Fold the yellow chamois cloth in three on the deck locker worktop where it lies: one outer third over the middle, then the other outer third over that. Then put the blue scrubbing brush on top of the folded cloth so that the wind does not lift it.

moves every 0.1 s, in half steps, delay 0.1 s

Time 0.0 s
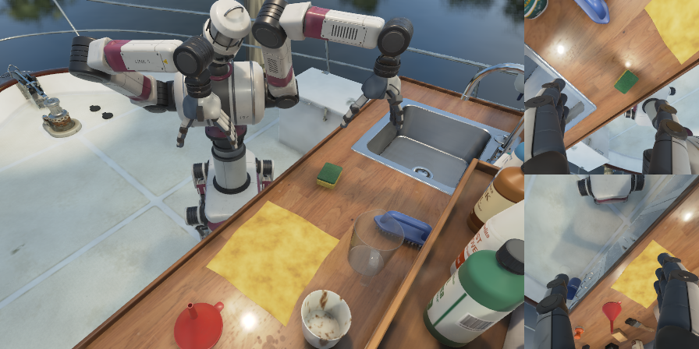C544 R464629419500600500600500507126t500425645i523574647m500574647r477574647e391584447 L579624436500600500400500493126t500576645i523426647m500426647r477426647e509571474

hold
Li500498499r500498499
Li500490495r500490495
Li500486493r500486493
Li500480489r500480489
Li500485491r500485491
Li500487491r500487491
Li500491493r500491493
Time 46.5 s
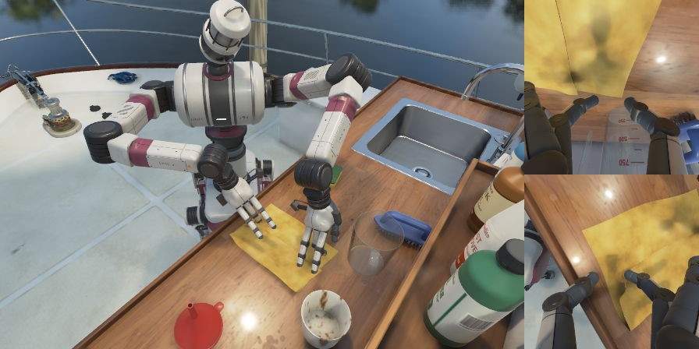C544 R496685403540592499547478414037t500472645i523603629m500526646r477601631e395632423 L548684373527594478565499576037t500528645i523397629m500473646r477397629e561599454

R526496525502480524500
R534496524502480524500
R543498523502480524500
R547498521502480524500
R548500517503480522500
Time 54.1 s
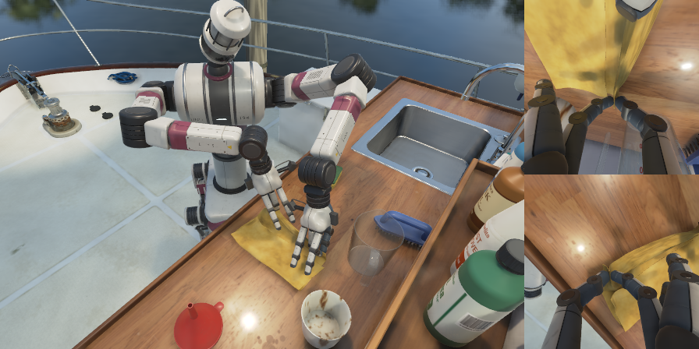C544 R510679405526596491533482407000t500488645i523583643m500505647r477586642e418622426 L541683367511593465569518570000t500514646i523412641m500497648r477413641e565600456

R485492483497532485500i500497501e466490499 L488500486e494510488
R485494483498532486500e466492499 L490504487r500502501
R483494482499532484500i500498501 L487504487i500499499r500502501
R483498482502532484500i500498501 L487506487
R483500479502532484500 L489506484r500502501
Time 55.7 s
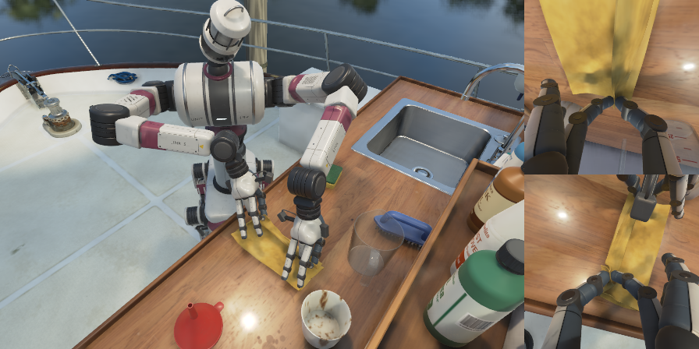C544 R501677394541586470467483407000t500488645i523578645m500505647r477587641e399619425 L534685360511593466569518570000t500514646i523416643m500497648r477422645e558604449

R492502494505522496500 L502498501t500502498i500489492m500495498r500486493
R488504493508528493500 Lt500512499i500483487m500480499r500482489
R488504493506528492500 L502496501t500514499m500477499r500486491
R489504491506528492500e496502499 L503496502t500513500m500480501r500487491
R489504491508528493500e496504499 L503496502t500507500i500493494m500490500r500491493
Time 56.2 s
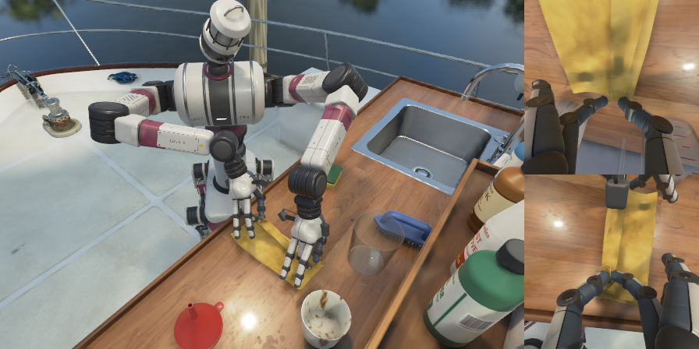C544 R499678393539586466449489414000t500488645i523578645m500505647r477587641e398618426 L534684360511593465569518570021t500521645i523406637m500483646r477407636e559604449

R489504491506528495500 L504498501i500494495m500497500
R488504493505528496500 L503496502i500494495
R488506493504530498500 L503496502i500493494
R488506493506530499500 L502496501i500496497
R489506494504530501500e513498500 L493500492
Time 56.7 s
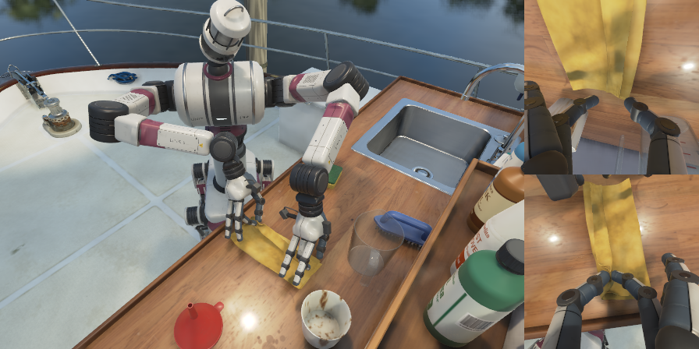C544 R495679390533586461428496431000t500488645i523578645m500505647r477587641e398617426 L535683361511593465569518570037t500528645i523399631m500473646r477398630e560603450

R489506494503528502500 L482504481
R491508493505528504500 L475508473
R491508493505530504500 L475506473
R492508497504530505500 L475504473
R491506498501528508500 L475504473
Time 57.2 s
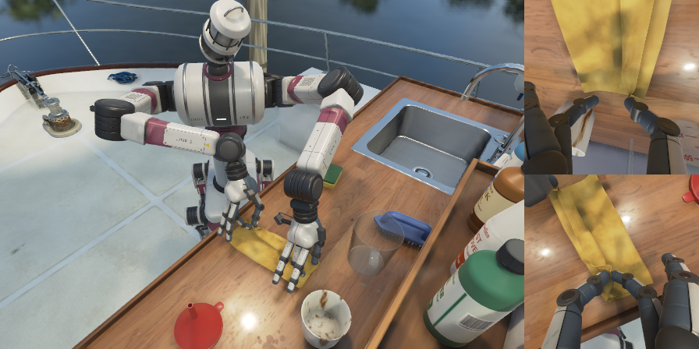C544 R492681388519588457411497455000t500488645i523578645m500505647r477587641e405615426 L531684355511593466569518570037t500528645i523397629m500473646r477398630e553607445

R492508497500526510500 L476502472500500500500
R494510498500526513500 L476500472
R496510499500528513500e543504503 L477496474
R494510498499526512500 L478494476
R496506499498518509500 L485496483
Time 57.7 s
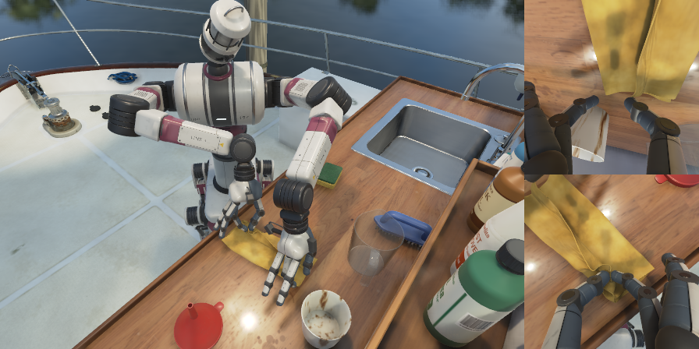C544 R490683388501589455403489476000t500488645i523578645m500505647r477587641e413614427 L525684349511593466569518570037t500528645i523397629m500473646r477398630e546610441

hold
R502500501
hold
L500500500
hold
Rt500511495i500501499m500483492r500502498
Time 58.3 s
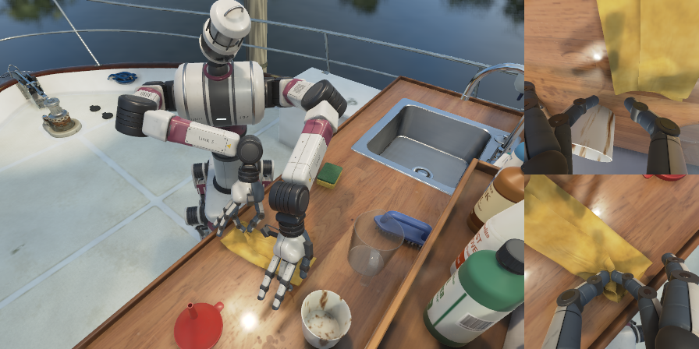C544 R489684388494589455402485484000t500488645i523578645m500505647r477587641e417614428 L523683347511593466569518570037t500528645i523397629m500473646r477398630e544612439

R497500500t500504497i500509495m500494495r500507495
R496500499t500494499i500520488m500509499r500508494
R494500498t500489500m500516500r500515489
R494500498t500488500i500513491m500517500
R493498499t500492500i500508493m500510500
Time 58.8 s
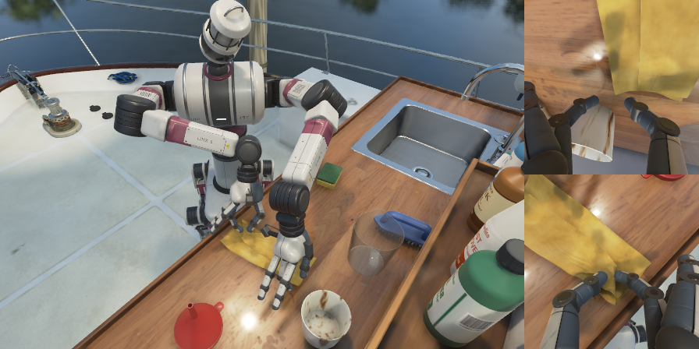C544 R488684387494589455402485484015t500482645i523596635m500515646r477595636e416614428 L523683347511593466569518570037t500528645i523397629m500473646r477398630e544612439

R493498499m500504500r500507494
R493496499t500499500r500504496
R494496498
Rr500501499
hold
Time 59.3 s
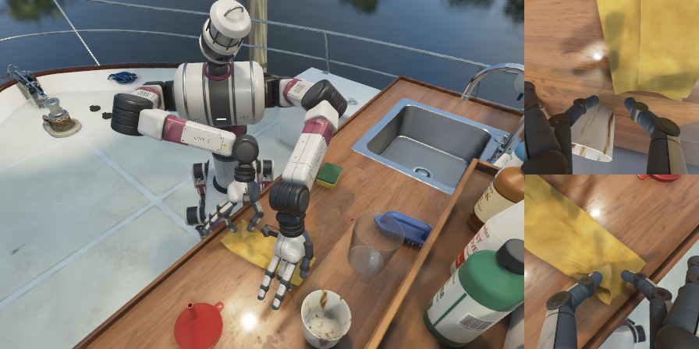C544 R487683387494589455402485484027t500477645i523602629m500522646r477602629e414613428 L523683347511593466569518570037t500528645i523397629m500473646r477398630e544612439

hold
R508498499500508503500 L503494515
R516496495499514507500 L507488533501500498500
R523494493498518509500 L513488543506498495500
R523496493499518507500 L511496541512494491500e505484509
R519502492499516507500 L506504538514494488500e496492502
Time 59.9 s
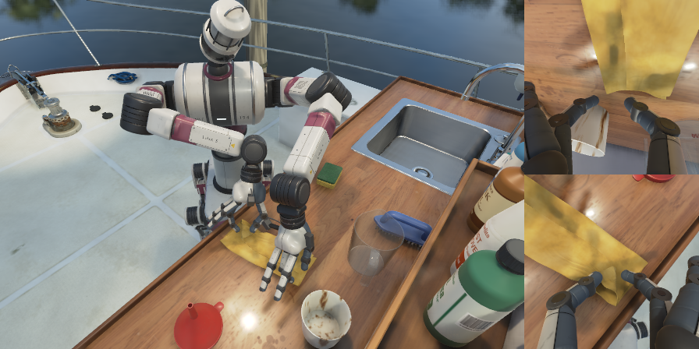C544 R489682386486588455402481493027t500477645i523602629m500522646r477603629e421614429 L524681352513594467569516571037t500528645i523397629m500473646r477398630e547607442

R518504493499514507500e542524505 L507508533514492488500
R515504497498512506500e525546494 L507512531513494490500
R508512499498508503500e512564484 L504518524512496491500
R501518496499506502500e501558486 L503526510
R498516496e497542490 L500526503
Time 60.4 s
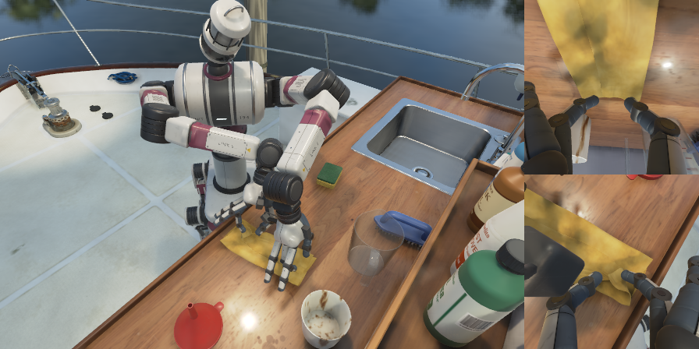C544 R493683385476587457403476504027t500477645i523602629m500522646r477603629e430623429 L526684361523595479566501575037t500528645i523397629m500473646r477398630e545606442

R500508500e496522495 L500516503
R500504500
hold
hold
hold
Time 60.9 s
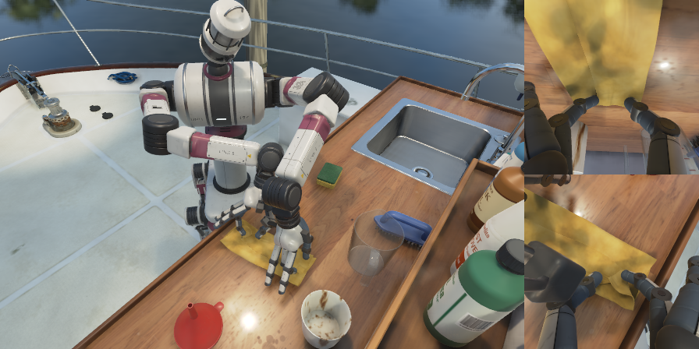C544 R493685385476587457403476506027t500477645i523602629m500522646r477603629e430629427 L526687362524595480565500576037t500528645i523397629m500473646r477398630e545607442

hold
R489502504e483524489
R478500508e469542484
R470500510e465544483 L498500499
R471498508e466536489
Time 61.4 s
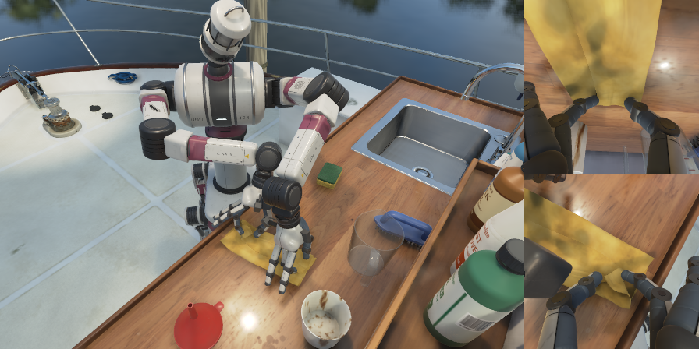C544 R490685386476587457403476506027t500477645i523602629m500522646r477603629e425635425 L526687362524595480565500576037t500528645i523397629m500473646r477398630e545607442

R473500509e470534490
R472502506e472530494
R471502505e472526494
R471500505e472518494
R471502505e474516495
